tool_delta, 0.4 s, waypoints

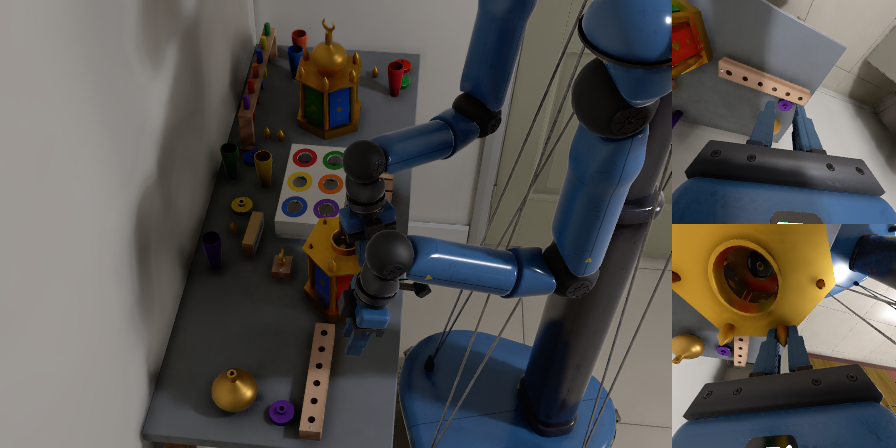R 62 1236 1051, 7 98 -19, 94 0 35, 16. L 28 1217 855, -24 97 -4, 10 -2 -99, 27. Base. Camera 1404, 0 73 68, 100 0 0

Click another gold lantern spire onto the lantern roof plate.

R504501512500500500485 L500500500 B500500500
